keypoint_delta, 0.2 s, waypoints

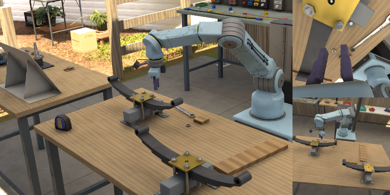R 1 658 1784, 0 100 0, 18 0 98, 26. Camera 824, -3 37 93, 100 7 0

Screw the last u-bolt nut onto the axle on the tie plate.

R516499486520501500480501499
